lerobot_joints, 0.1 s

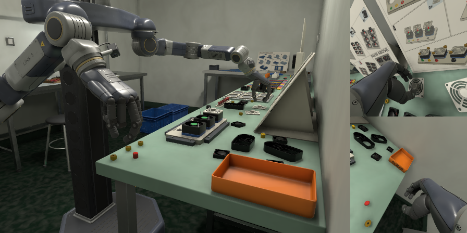R joints 84 61 -61 104 61 -86 4, 450 -415 100, 0 0 -100, 100 0 0, 23, tips 15 28 124, 24 66 126, 6 66 125, -10 40 66, -22 39 59. L joints 62 85 -93 76 58 -61 52, 595 433 46, -1 0 -100, -87 -49 1, 30, tips 15 -24 124, 24 -69 125, 6 -69 125, -10 -40 66, -21 -39 60. Torso joints 475. Base. Camera 775 -791 267, -45 85 -26, 88 47 0
{"right_j1.pos": 84.2, "right_j2.pos": 60.6, "right_j3.pos": -60.6, "right_j4.pos": 104.4, "right_j5.pos": 61.1, "right_j6.pos": -85.6, "right_j7.pos": 3.8, "right_grip.pos": 24, "right_thumb_x.pos": 15.2, "right_thumb_y.pos": 27.7, "right_thumb_z.pos": 124.3, "right_index_x.pos": 23.9, "right_index_y.pos": 66.2, "right_index_z.pos": 125.6, "right_middle_x.pos": 6.4, "right_middle_y.pos": 65.8, "right_middle_z.pos": 125.5, "right_ring_x.pos": -9.7, "right_ring_y.pos": 40.4, "right_ring_z.pos": 66.1, "right_little_x.pos": -21.7, "right_little_y.pos": 39.4, "right_little_z.pos": 59.3, "left_j1.pos": 61.9, "left_j2.pos": 85.4, "left_j3.pos": -92.6, "left_j4.pos": 75.9, "left_j5.pos": 58.0, "left_j6.pos": -61.2, "left_j7.pos": 51.8, "left_grip.pos": 31, "left_thumb_x.pos": 14.9, "left_thumb_y.pos": -24.4, "left_thumb_z.pos": 124.1, "left_index_x.pos": 23.6, "left_index_y.pos": -69.2, "left_index_z.pos": 125.3, "left_middle_x.pos": 6.2, "left_middle_y.pos": -69.0, "left_middle_z.pos": 125.0, "left_ring_x.pos": -9.9, "left_ring_y.pos": -39.8, "left_ring_z.pos": 66.2, "left_little_x.pos": -21.5, "left_little_y.pos": -38.7, "left_little_z.pos": 59.6, "t1.pos": 475.4, "forward.pos": 0.0, "left.pos": 0.0, "turn_left.pos": 0.0}

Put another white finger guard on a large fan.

{"right_j1.pos": 84.2, "right_j2.pos": 60.6, "right_j3.pos": -60.6, "right_j4.pos": 104.4, "right_j5.pos": 61.1, "right_j6.pos": -85.6, "right_j7.pos": 3.8, "right_grip.pos": 24, "right_thumb_x.pos": 14.9, "right_thumb_y.pos": 27.6, "right_thumb_z.pos": 124.3, "right_index_x.pos": 23.7, "right_index_y.pos": 66.3, "right_index_z.pos": 125.3, "right_middle_x.pos": 6.4, "right_middle_y.pos": 66.3, "right_middle_z.pos": 125.4, "right_ring_x.pos": -9.7, "right_ring_y.pos": 40.4, "right_ring_z.pos": 66.5, "right_little_x.pos": -21.4, "right_little_y.pos": 38.9, "right_little_z.pos": 60.1, "left_j1.pos": 62.1, "left_j2.pos": 83.1, "left_j3.pos": -93.8, "left_j4.pos": 76.1, "left_j5.pos": 54.7, "left_j6.pos": -59.7, "left_j7.pos": 54.0, "left_grip.pos": 31, "left_thumb_x.pos": 14.7, "left_thumb_y.pos": -24.6, "left_thumb_z.pos": 124.1, "left_index_x.pos": 23.6, "left_index_y.pos": -70.1, "left_index_z.pos": 125.3, "left_middle_x.pos": 6.2, "left_middle_y.pos": -69.0, "left_middle_z.pos": 125.0, "left_ring_x.pos": -10.0, "left_ring_y.pos": -40.6, "left_ring_z.pos": 65.8, "left_little_x.pos": -21.2, "left_little_y.pos": -38.7, "left_little_z.pos": 59.7, "t1.pos": 475.5, "forward.pos": -0.1, "left.pos": 0.1, "turn_left.pos": 0.0}
